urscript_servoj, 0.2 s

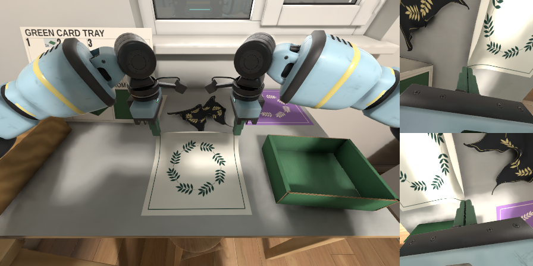R joints 129 26 -84 90 92 -97 -26, 560 -111 837, 0 0 -100, 100 1 0, 2. L joints 123 28 -76 92 88 -103 -27, 559 129 836, -1 0 -100, -100 0 1, 0. Torso joints 252. Base. Head 0 46. Camera 241 0 1153, 70 0 -72, 0 -100 0
servoj([2.2557, 0.4565, -1.4733, 1.5776, 1.6135, -1.6933, -0.4576]) # right
rq_move(251) # right
servoj([2.1465, 0.4863, -1.3211, 1.5986, 1.5299, -1.8009, -0.4702]) # left
rq_move(254) # left
set_torso([0.252])
set_base([0.000, 0.000, 0.0000])
set_head([-0.0010, 0.7986])

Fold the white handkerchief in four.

servoj([2.2675, 0.4644, -1.4652, 1.6027, 1.6264, -1.7050, -0.4386]) # right
rq_move(254) # right
servoj([2.1884, 0.5001, -1.3571, 1.6232, 1.5721, -1.7834, -0.4499]) # left
rq_move(255) # left
set_base([0.000, 0.000, -0.0001])
